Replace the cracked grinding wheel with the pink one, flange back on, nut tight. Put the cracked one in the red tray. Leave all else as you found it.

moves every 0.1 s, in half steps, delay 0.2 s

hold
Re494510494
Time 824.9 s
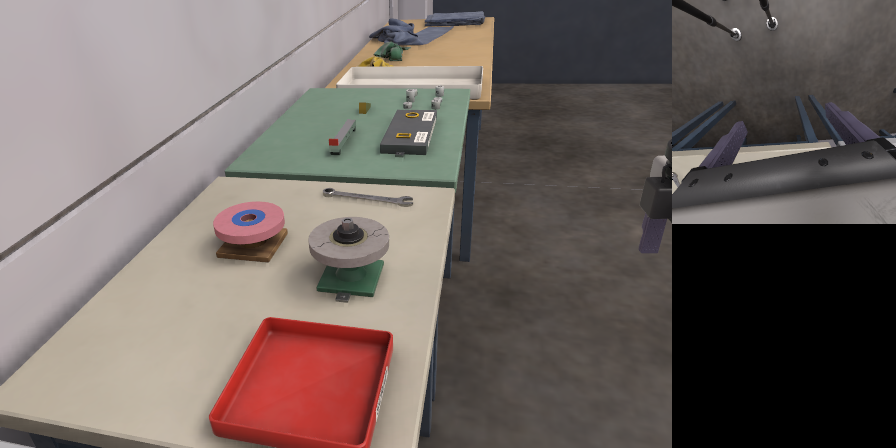C530 R589598373501600500489500401110e665561332

Re484526487
hold
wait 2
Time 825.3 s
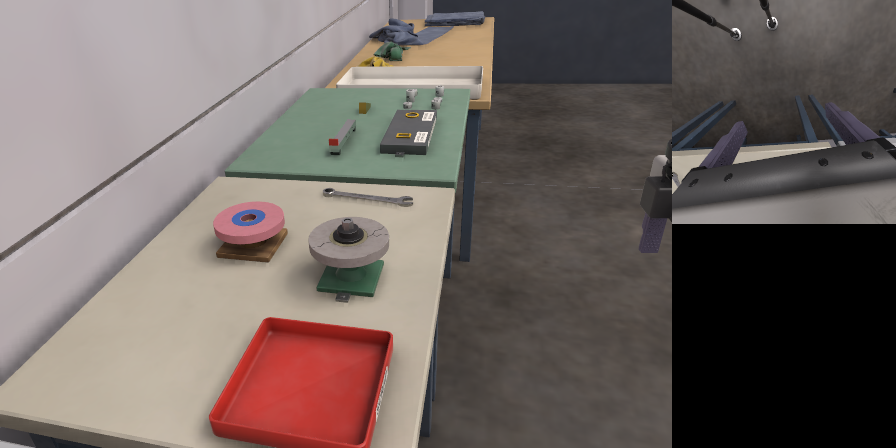C530 R589598373501600500489500401110e664563331

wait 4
B501499500
B504494500
B509485500
B515476500
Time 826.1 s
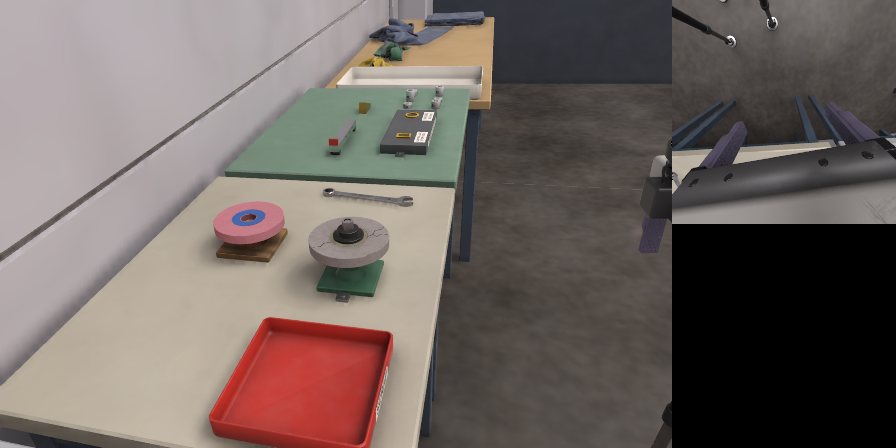C530 R588598373501600500489500401110e663565330

B520468500
B523463500
B524460500
B524460500
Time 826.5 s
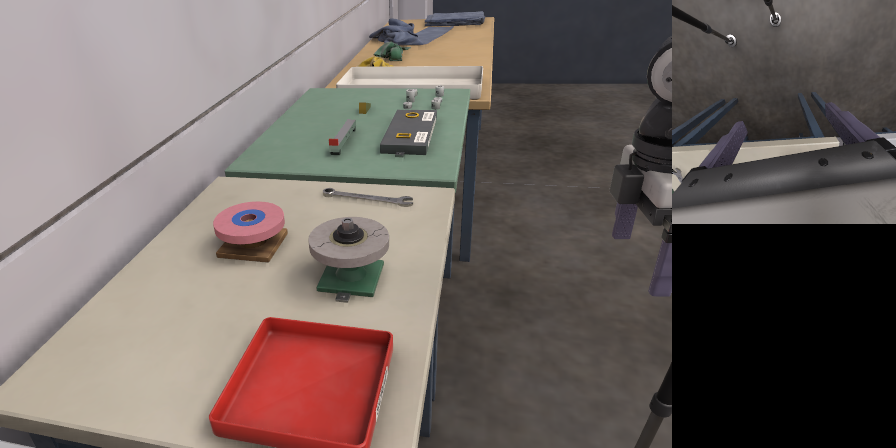C530 R583598384501600500489500401110e659565339

B523463500
B521467500
B517474500
B512481500
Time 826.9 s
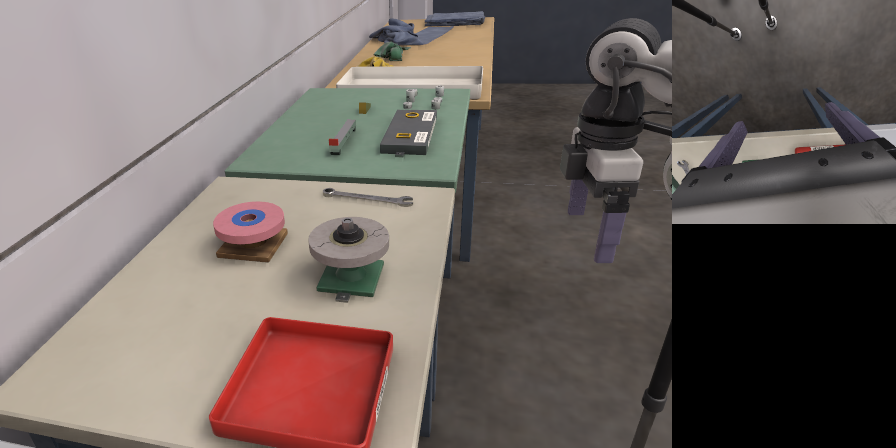C530 R575598401501600500489500401110e651565356

B506491500
hold
hold
hold
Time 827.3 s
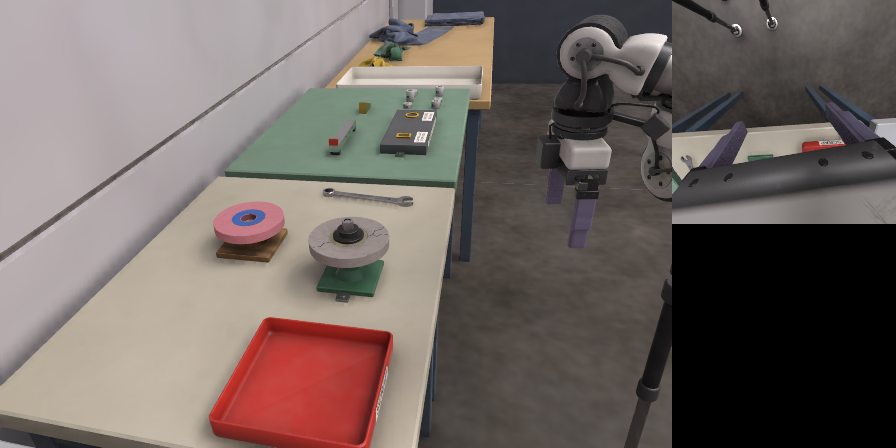C530 R572598408501600500489500401110e647565365

hold
hold
hold
R488498507
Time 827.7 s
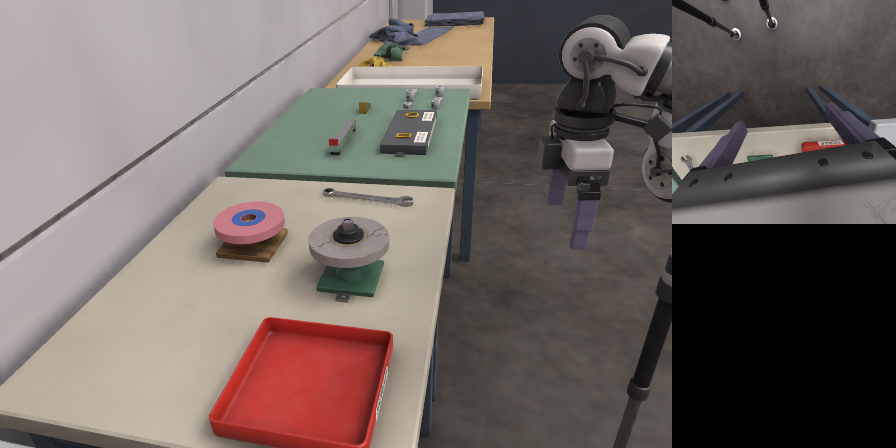C530 R572598408501600500489500401110e647565365

R472498517500502500500
R446496534
R426494547500504500500e404486504
R410494556500506500500e379496506
R405496560500506500500
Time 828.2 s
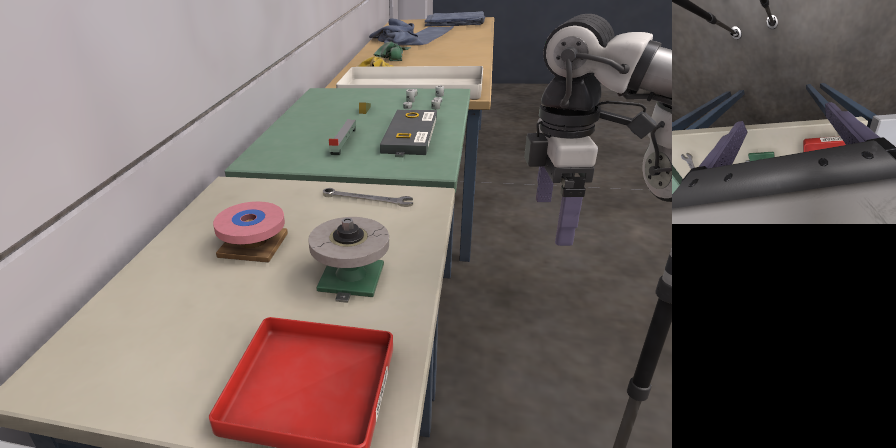C530 R565597412501600500488500401110e635562365

R404496559501504503500
R405496560501504503500
R404498561501506503500
R403500560500506500500
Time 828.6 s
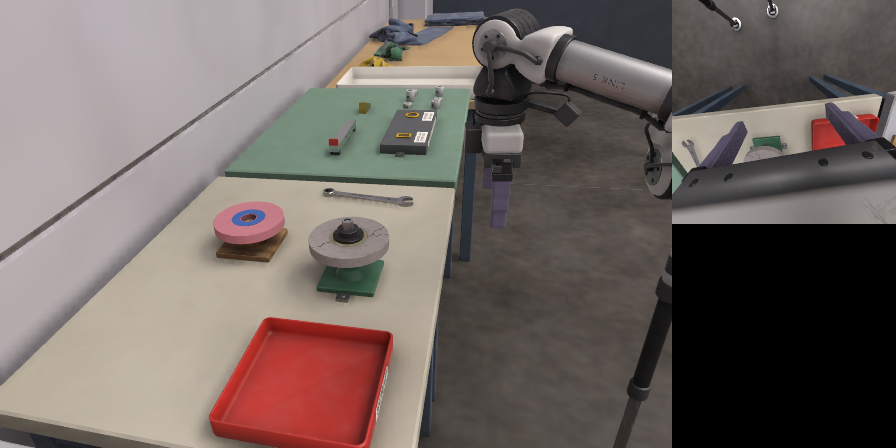C530 R548596423501600500485500401110e616560369

R403500560501506503500e391512548
R403500560501506503500e394520552
R403504560
R402506558500504500500
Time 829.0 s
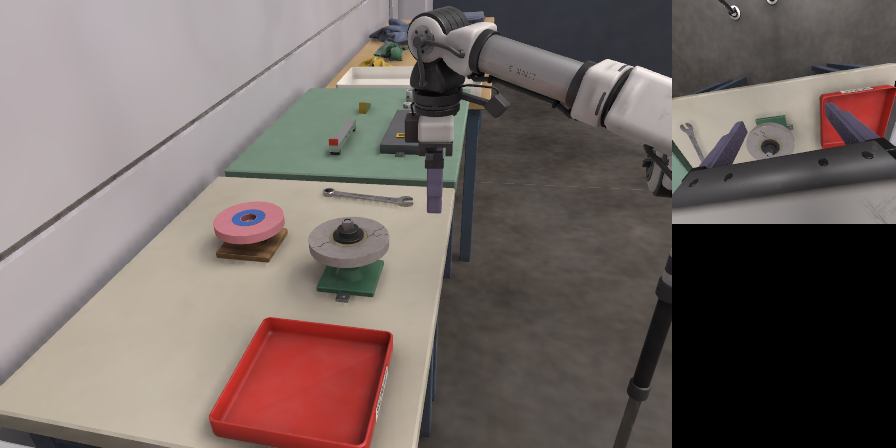C530 R529596435501600500481500402110e595559378

R404506559499506502500
R404506559501506503500
R408508556501506503500
R414508551
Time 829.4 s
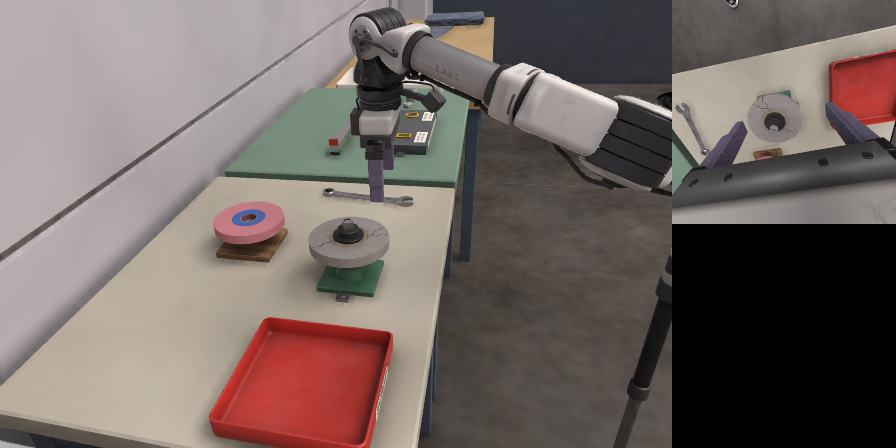C530 R510597447501600500478500403110e576561391

R433506540499504502500
R456504526
R479502510
hold
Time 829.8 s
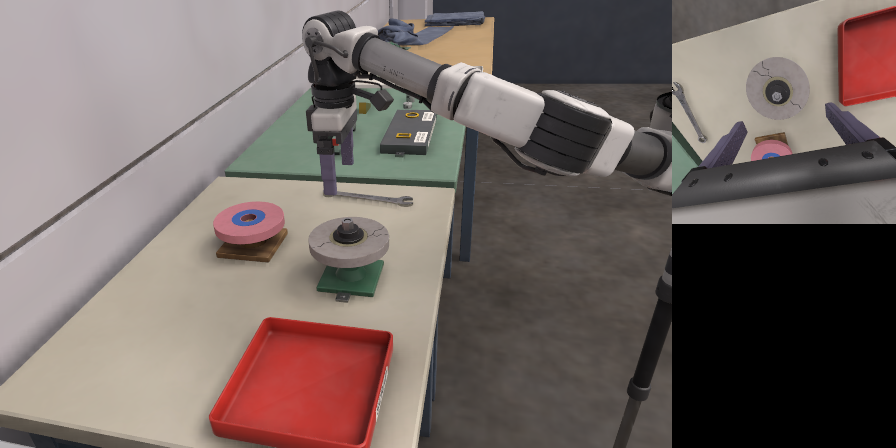C530 R492598459501600499474500403110e562563409

R499500497502500501500
hold
hold
hold
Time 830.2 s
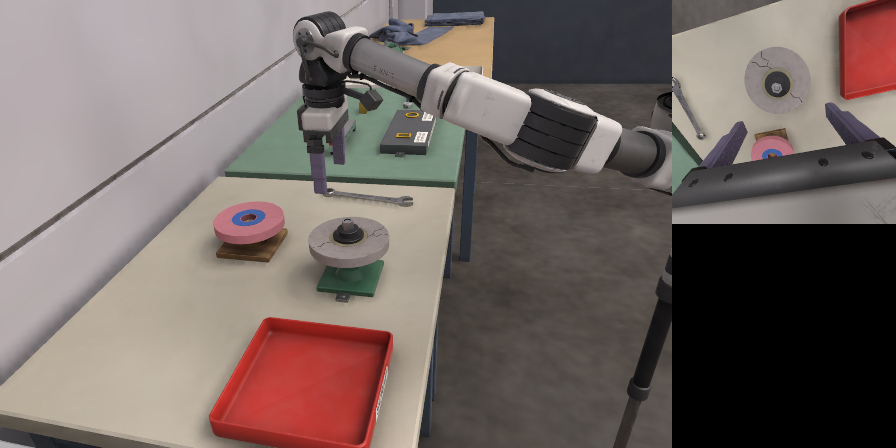C530 R491599460500600500474500403110e562564410

hold
R511522502500500500460
R521546504500500500460
R527570503500500500460
R525580502
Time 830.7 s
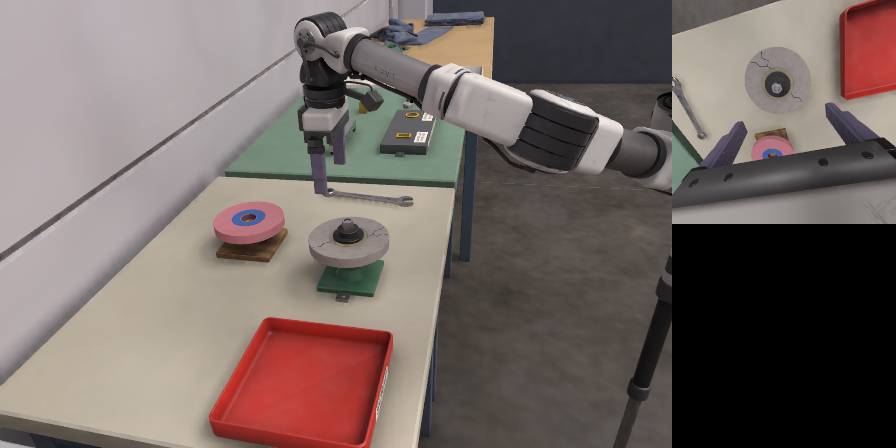C530 R491600460500600500474500403110e562564409

R519582503500498500500
R511572502500498500460
R503554499500500500460
R500536500500500500463
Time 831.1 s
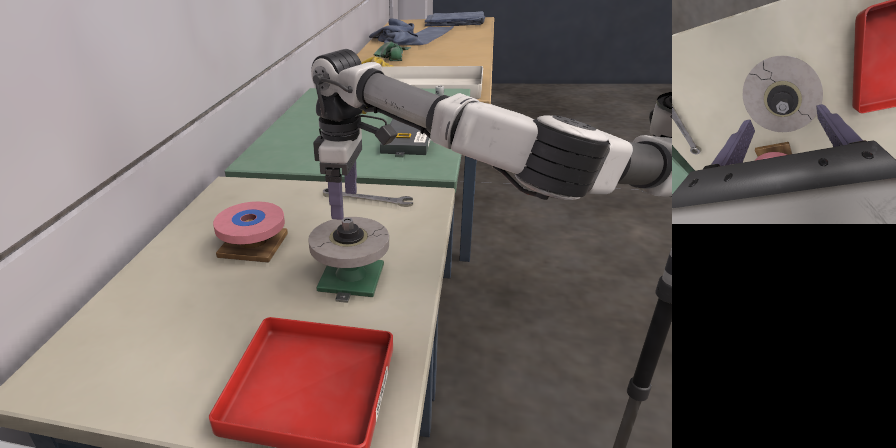C530 R496615460500600500474500403080e564571402

R500522500
R500512500
R500506500
hold
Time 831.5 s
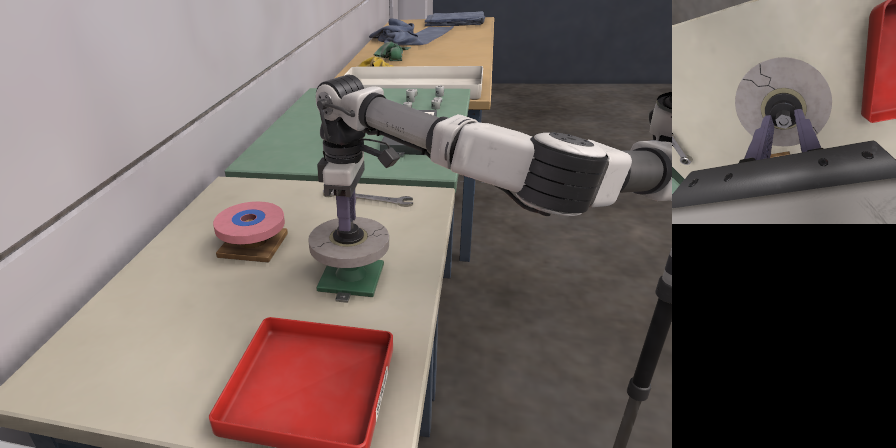C530 R497624460500600500475500403029e564574400

R500500500500500500471
hold
hold
hold
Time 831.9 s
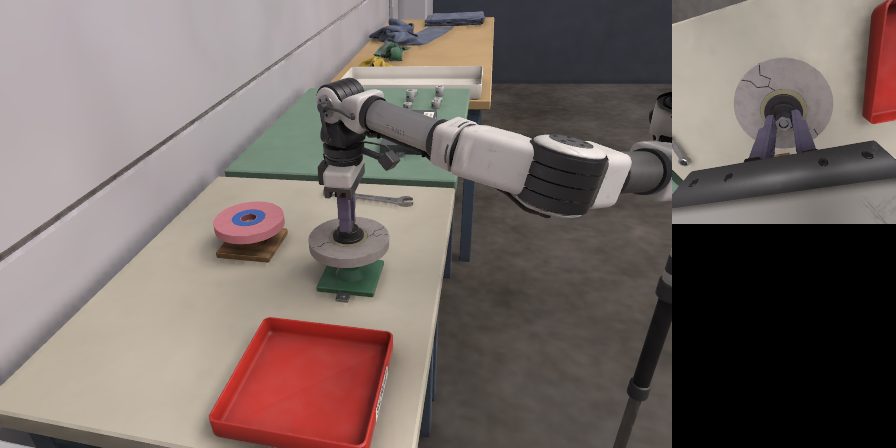C530 R497624460500600500475500403018e564575400

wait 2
R500498500500454500500e503486502
R500498500501408498500
R500498500503382499500
R500498500503380499500
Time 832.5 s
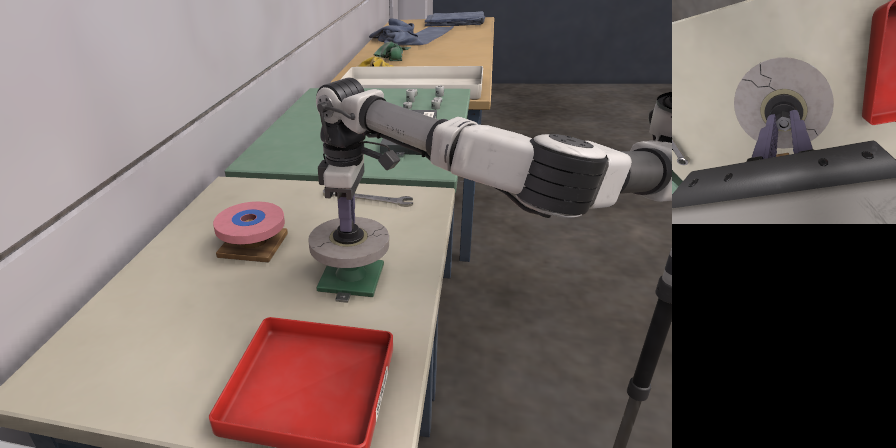C530 R497624460500600500484500401018e564574400

R500498500503378499500
R500498500502378501500
R500498500502380501500
R500498500503380499500e503496499
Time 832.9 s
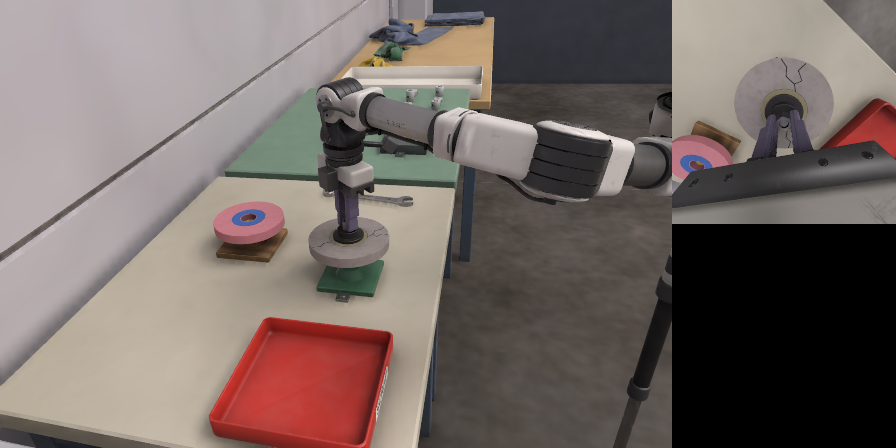C530 R497624460500600499562500422018e565570401

R500498500502380501500
R500498500502380501500e501500498
R500498500502380501500e501506496
R500498500503378502500
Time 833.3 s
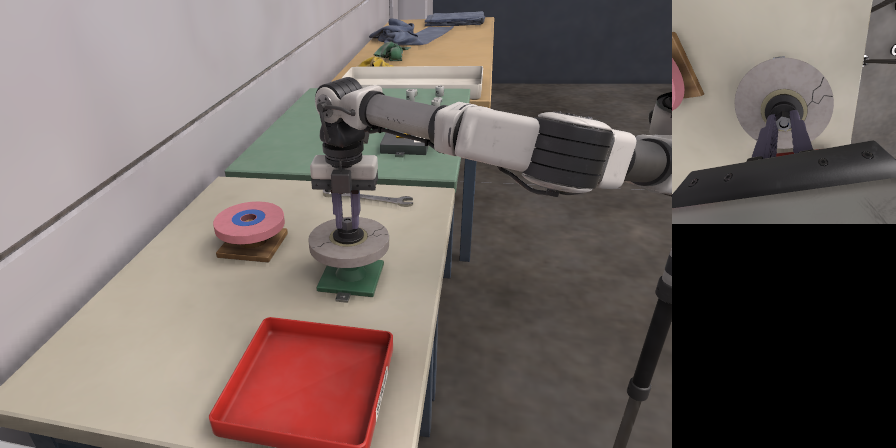C530 R497624460500600499600500493018e565567402

R500498500503378502500e504494498
R500498500502380501500e501506496
R501498498502380501500
R500498500502380501500e503496499
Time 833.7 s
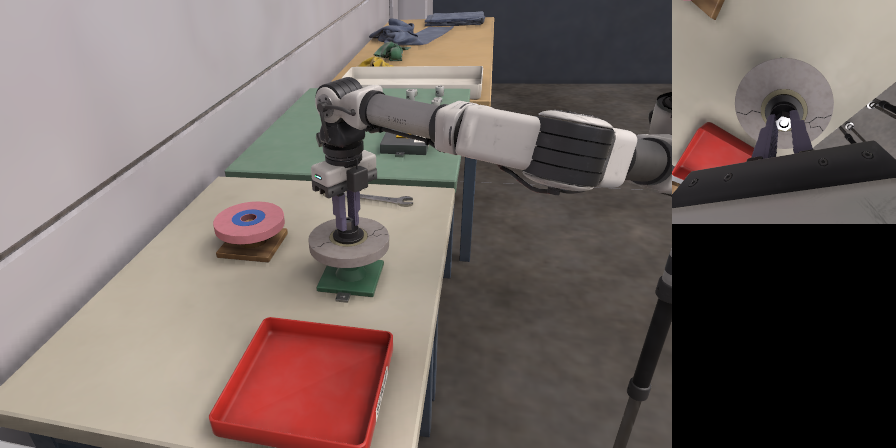C530 R497624460500600500571500570018e565567401

R500498500503378499500e501502498
R500498500503380499500
R500498500503380499500
R500498500502380501500e499504497
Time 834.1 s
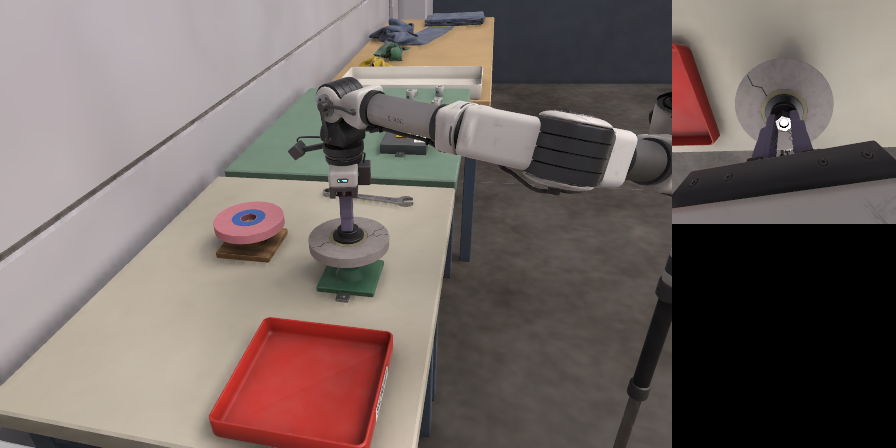C530 R497624460500600499485501599018e565567401

R500498500502378501500
R500498500503378499500
R500500500503380499500e503504495
R500500500502380501500e499512494
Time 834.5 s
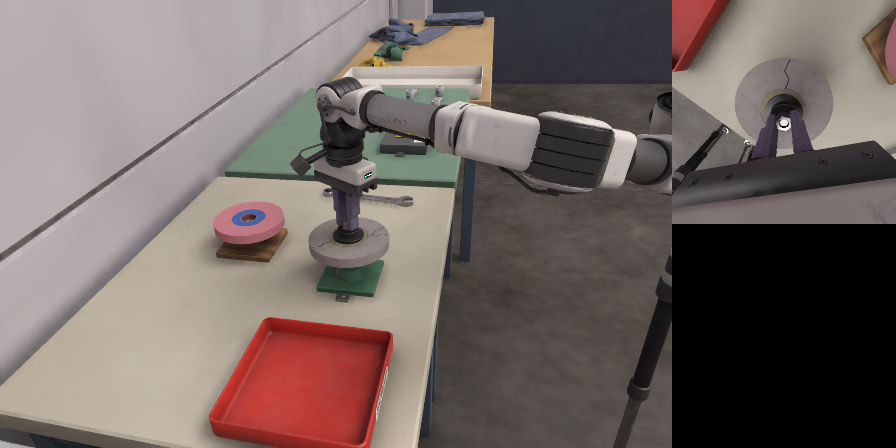C530 R497624460500600499423501564018e565567401

R500500500502380501500
R500500500502386501500
R500500500502426501500
R500500500502468501500
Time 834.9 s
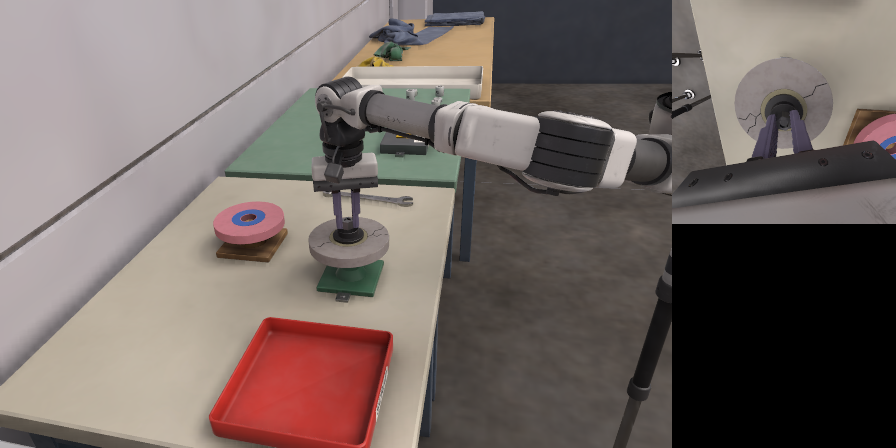C530 R497624460500600499401500486018e565567402

hold
hold
R500500500502502501511
hold
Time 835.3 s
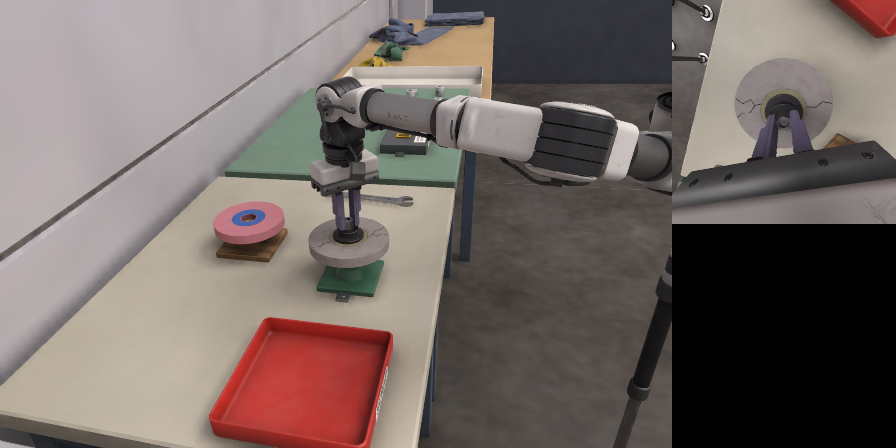C530 R497624460500600499411500454018e566565402

hold
hold
hold
hold
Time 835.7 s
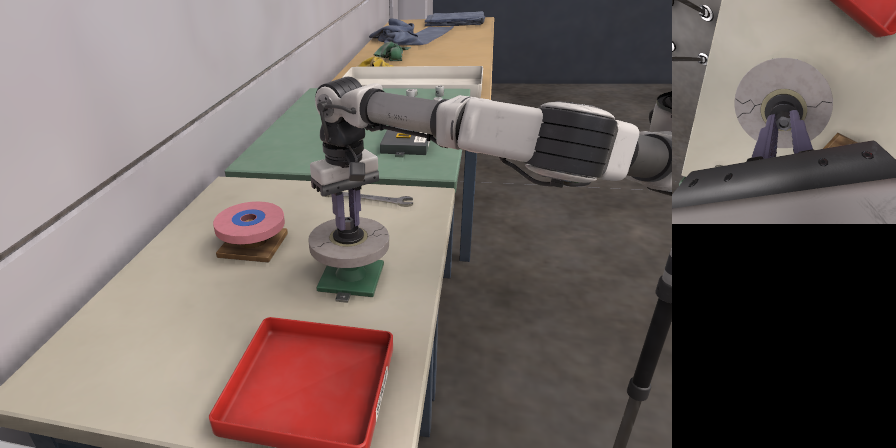C530 R497624460500600500411500455018e566565402

R500500500500508500500
R500500500500548500500
R500500500499592502500
R500500500499618502500
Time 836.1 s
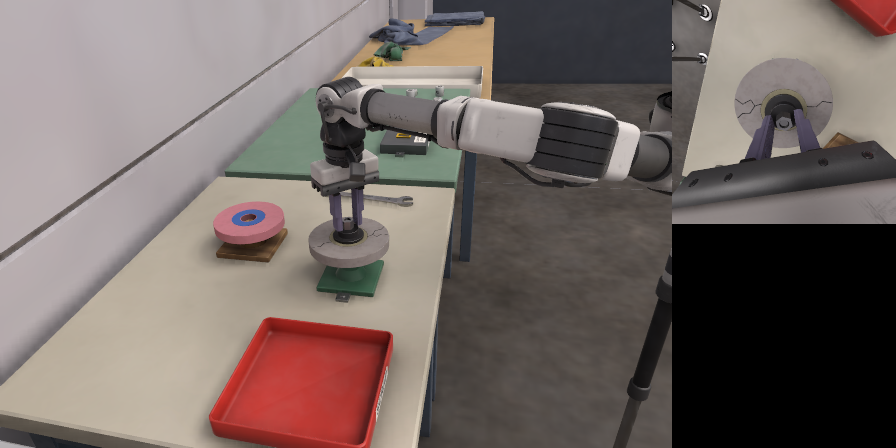C530 R497624460500600500410500456029e566565402

R500500500497624501500
R500500500498626499500
R500500500498626499500
R500500500499626502500
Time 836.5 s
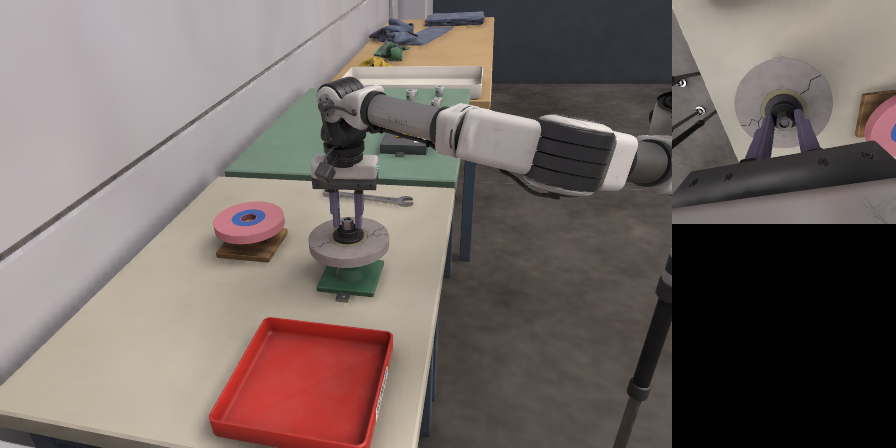C530 R497624460500600500404500527029e565569401

R500500500499626502500
R500500500499626502500
R500500500498626499500
R500500500497626501500
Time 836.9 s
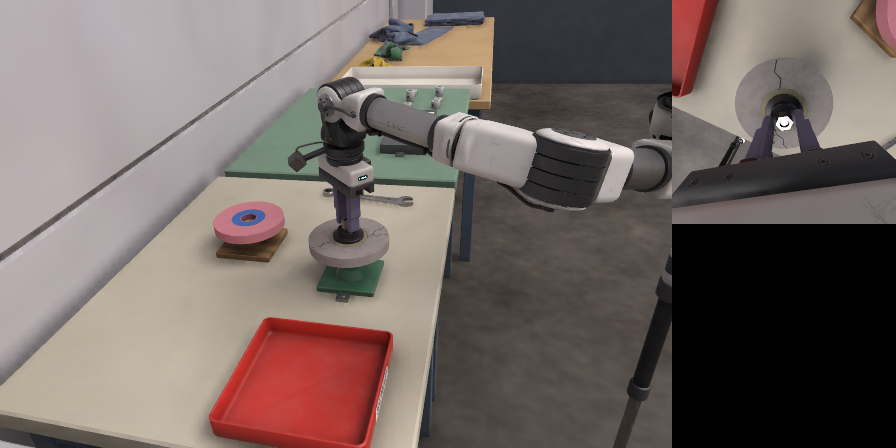C530 R497624460500600500469500595029e564574400

R500500500497626501500
R500500500500626500500
R500500500500624500500
R500500500498624499500
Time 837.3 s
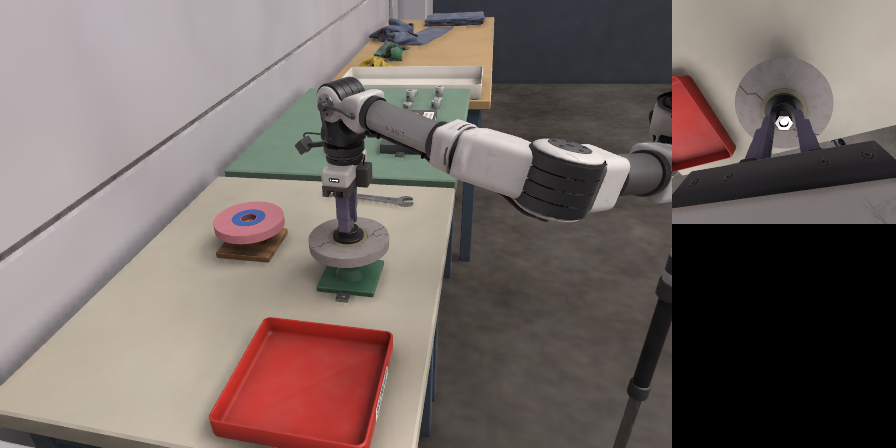C530 R497624460500600499543501590029e563577400

R500500500497626501500
R499500502499626502500e494520501
R500500500499626502500
R501502498498626499500
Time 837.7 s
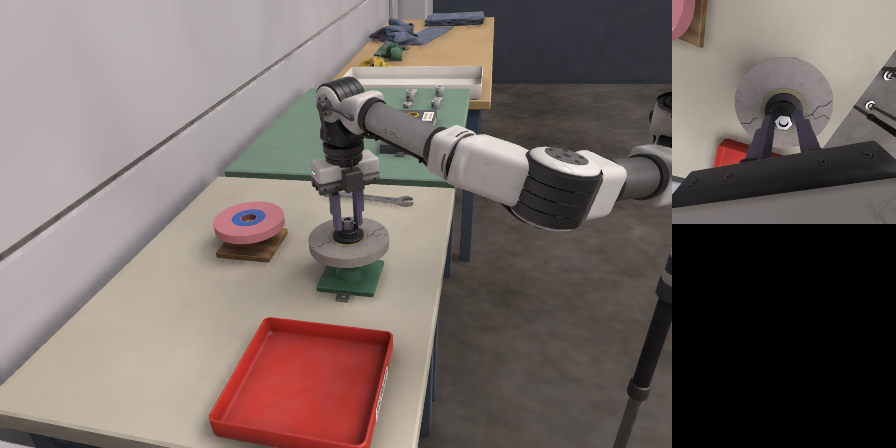C530 R497624460500600500597500525029e562579400

R500500500498626499500
R500500500498626499500e500500500
R500500500499626502500e504486498
R500500500499626502500
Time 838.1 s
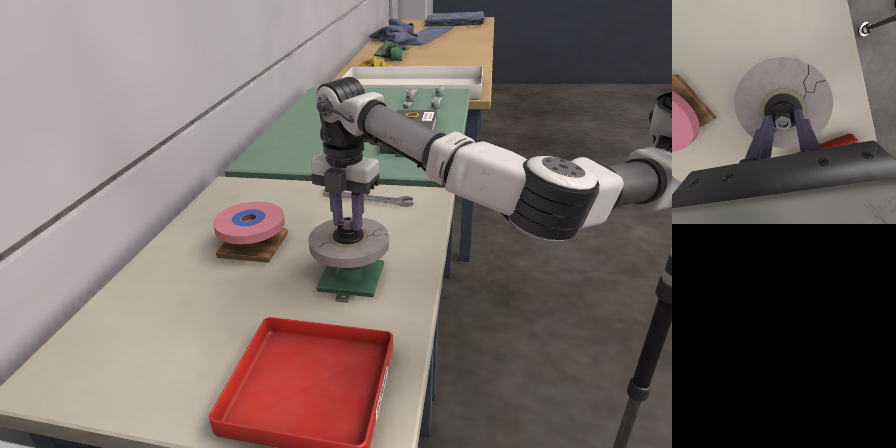C530 R497624460500600500581500442029e562583400

R500500500499616502471
R498500499498576499500
R500500500498532499500
R500500500500506500500
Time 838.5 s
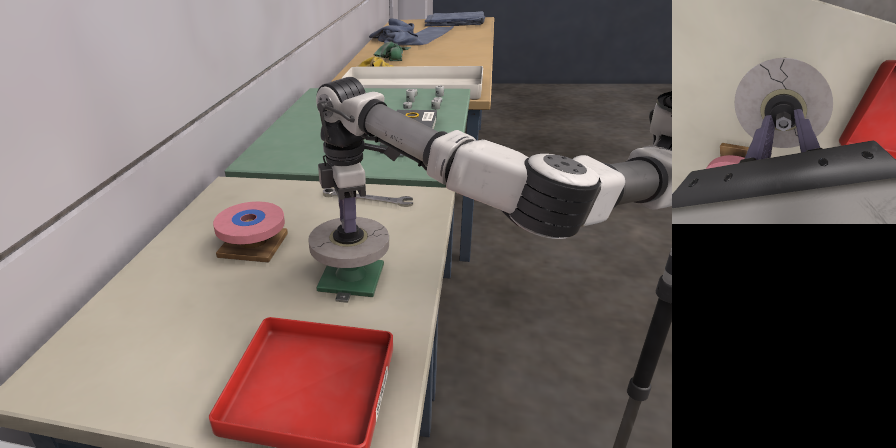C530 R497624460500600500509500400029e562582399

hold
hold
R500500500500492500500
R500500500500452500500
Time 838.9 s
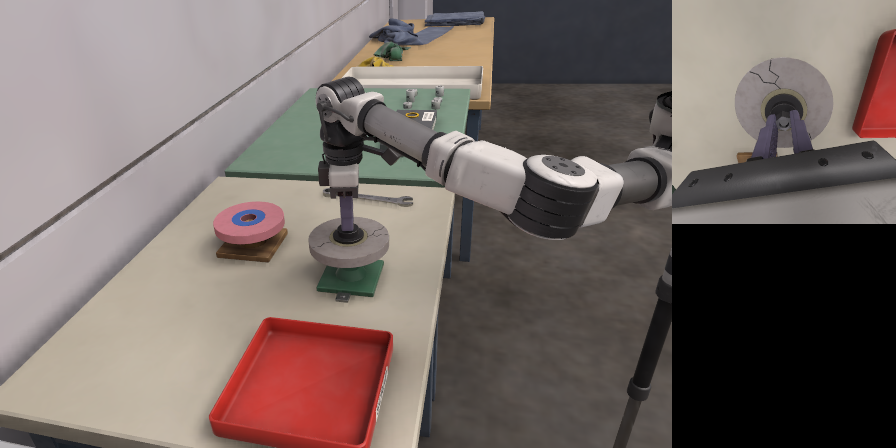C530 R497624460500600500495500400018e562582400

R500500500502406501500
R501500498503380499500
R501500498503376499500
R501500498503374499500
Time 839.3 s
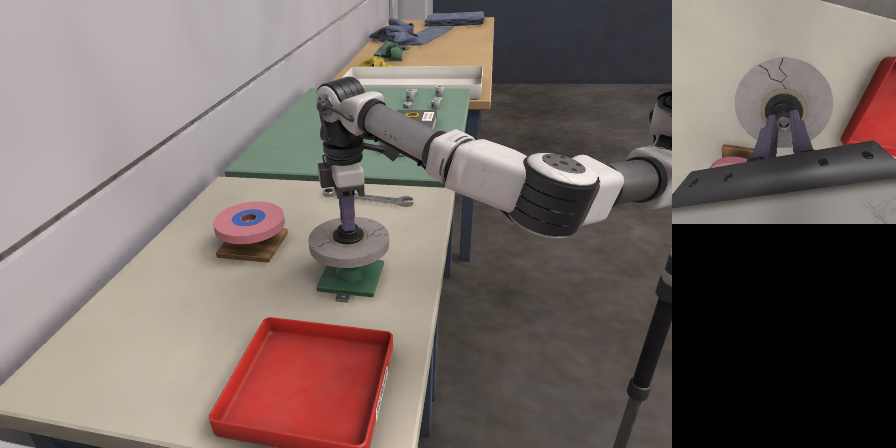C530 R497624460500600500526500403018e562581400

R500500500503374499500
R500500500503374499500
R500500500503374499500
R501500498503374499500
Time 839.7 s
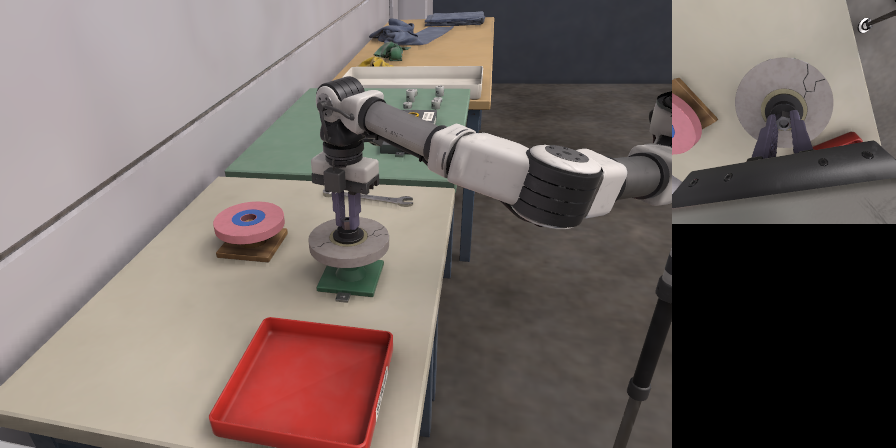C530 R497624460500600499591500458018e563578400

R501500498502374501500
R501500498502374501500
R500500500502374501500
R500500500502374501500
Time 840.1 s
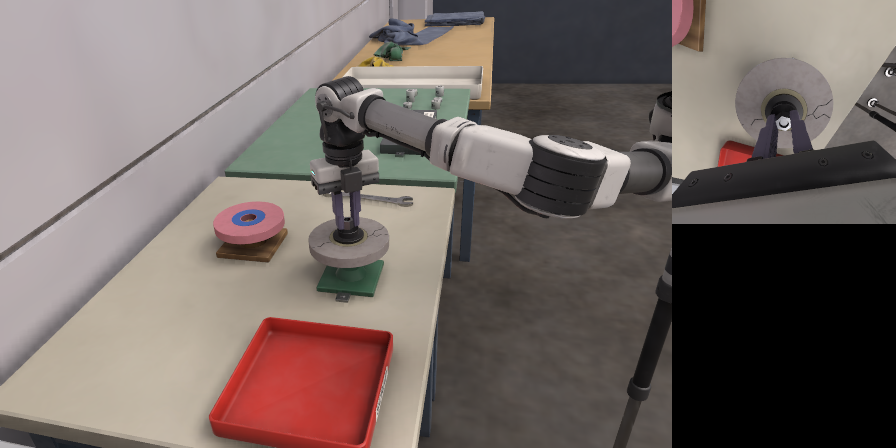C530 R497624460500600500591500542018e563575400

R500500500502376501500
R500500500503376499500
R500500500503374499500
R500500500503374499500
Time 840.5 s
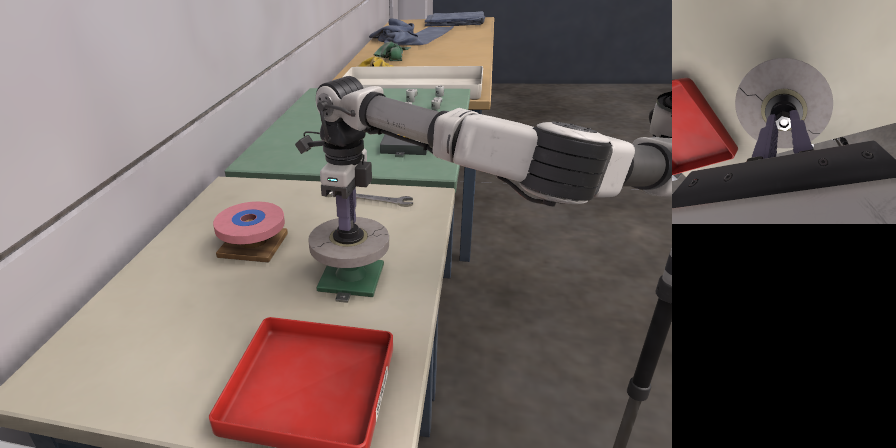C530 R497624460500600500516501599018e565569401

R500500500503374499500e501500498
R500500500503374499500
R500500500503374499500e501502498
R500500500502374501500e499506497
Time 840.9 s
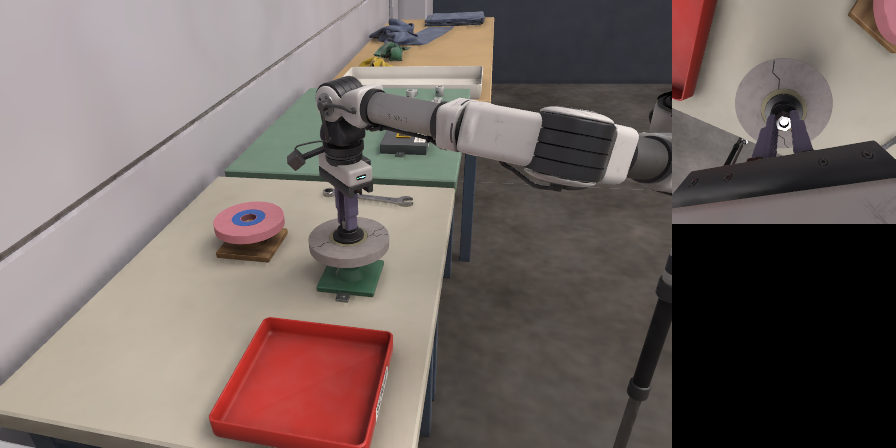C530 R497624460500600499443500582018e565567401

R500500500503374499500
R500500500503374499500
R500500500502382501500
R500500500502424501500
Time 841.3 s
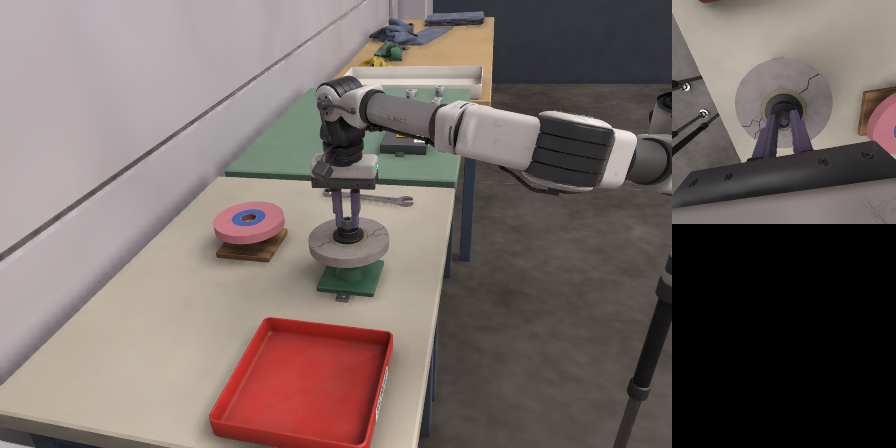C530 R497624460500600500400500498018e566566402

R500500500502468501500
hold
hold
R500500500500500500511
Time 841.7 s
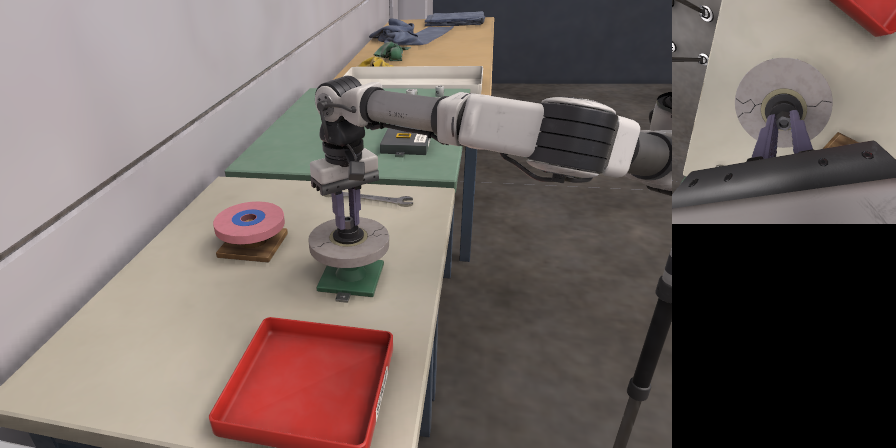C530 R497624460500600500411500454018e566564403

hold
hold
hold
hold
hold
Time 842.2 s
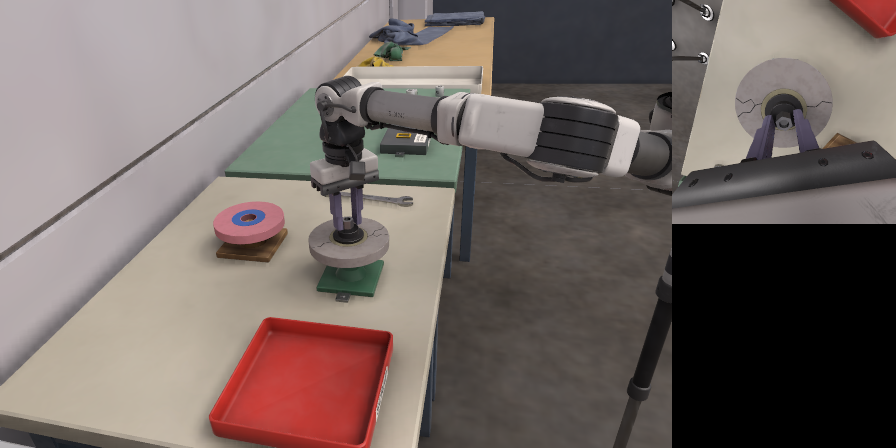C530 R497624460500600500411500454029e566563403

R500500500500508500500
R500500500499550502500
R500500500499594502500
R500500500500620500500
R500500500498624499500e491534492
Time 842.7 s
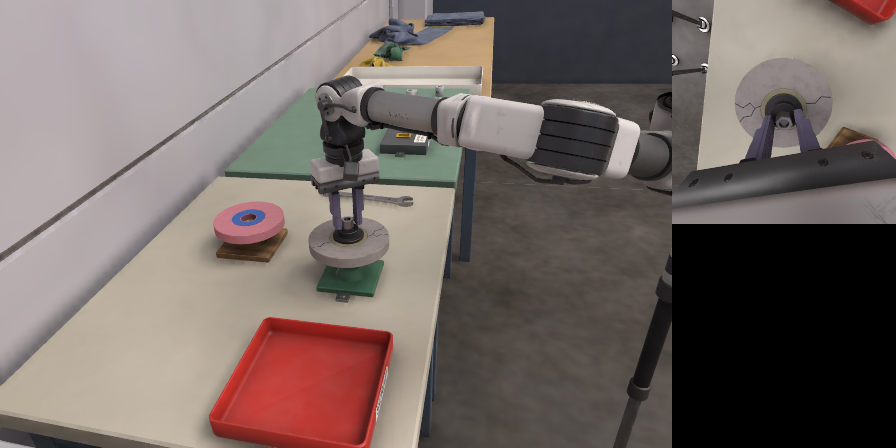C530 R497624460500600500403499474029e566564402

R500500500497626501500
R500500500499626502500
R500500500500626500500
R500502500498624499500
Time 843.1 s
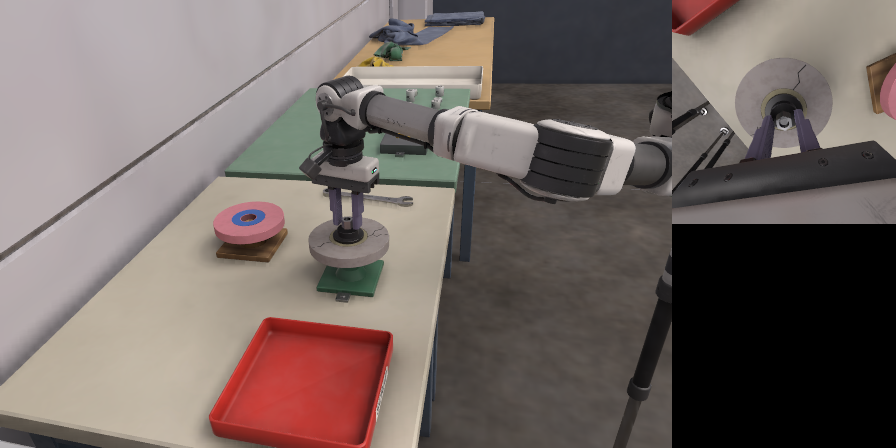C530 R497623460500600499418500557029e565570401

R500500500497626501500
R500500500499626502500
R500500500499626502500
R500502500498624499500
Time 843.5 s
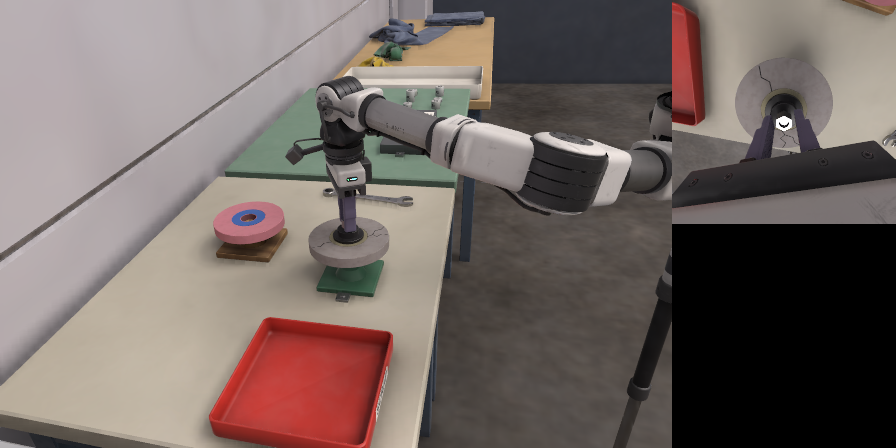C530 R497624460500600499490500600029e564574400

R500500500498626499500
R500500500500626500500
R501500498499626502500
R500500500499626502500
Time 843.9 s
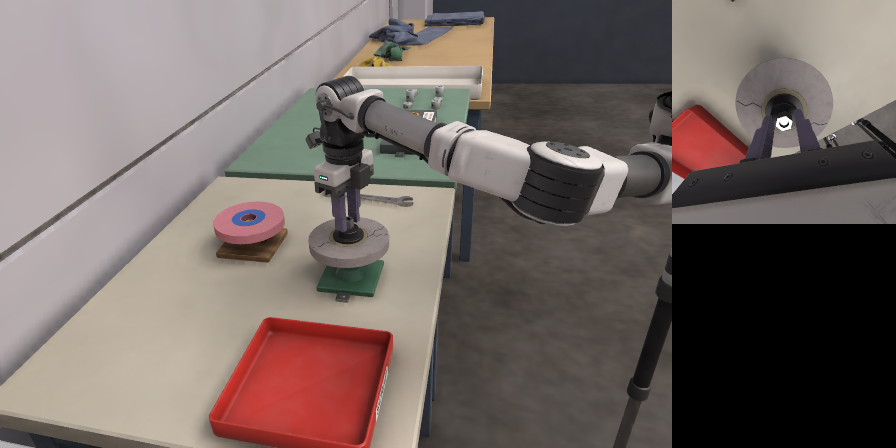C530 R497623460500600500570500571029e563577400

R500500500497626501500
R500500500498626499500
R500500500498624499500
R498500499499624502500
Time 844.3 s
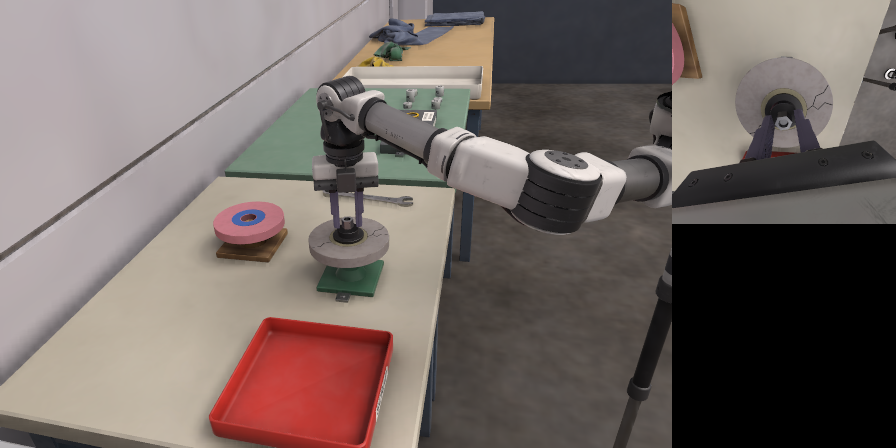C530 R497624460500600500600500492029e562580399

R500500500499626502500
R500500500497626501500e503490499
R500500500498626499500
R500500500498618499471
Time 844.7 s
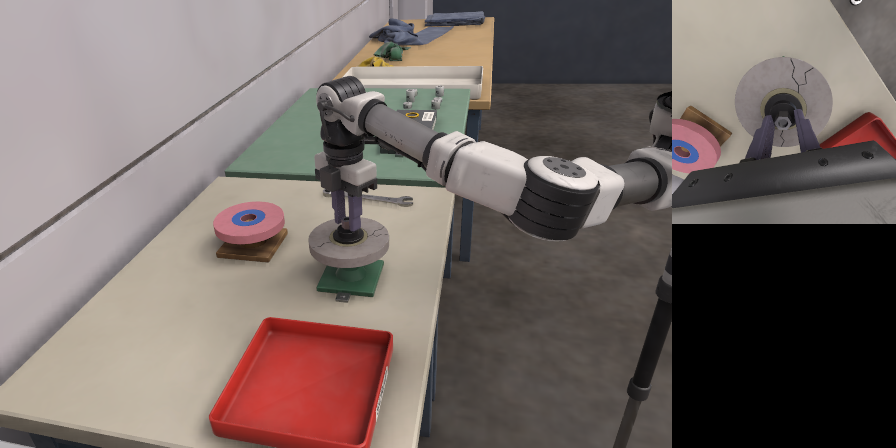C530 R497624460500600500558500419029e562582399

R500500500500578500500
hold
hold
R501500498500492500500
